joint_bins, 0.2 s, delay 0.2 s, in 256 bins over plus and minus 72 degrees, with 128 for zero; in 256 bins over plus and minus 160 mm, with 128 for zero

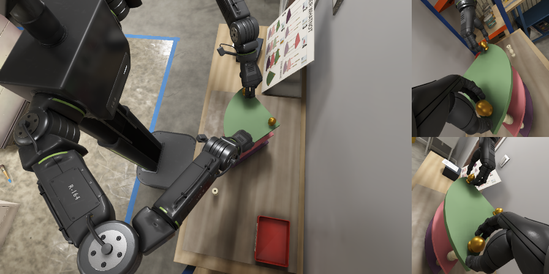R joints 97 45 -114 109 79 -35 14, 503 -93 263, 0 -2 -100, 57 82 -2, 35, tips 14 15 104, 21 63 106, 5 62 105, -9 35 48, -18 35 44. L joints 95 49 -112 105 96 -37 -13, 506 123 264, -1 2 -100, -44 90 2, 34, tips 10 -17 105, 20 -63 105, 5 -64 106, -8 -35 48, -18 -34 44. Torso joints 925. Base. Camera 491 -308 941, -14 32 -94, 98 17 -8

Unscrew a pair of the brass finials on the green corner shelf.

126 120 131 129 122 102 163 94 127 130 128 128 128 128 128 128 128 128 127 130 129 128 129 123 119 136 113 132 103 96 90 128 125 129 128 128 128 128 129 128 128 128 131 128 128 130 129 128 128 128
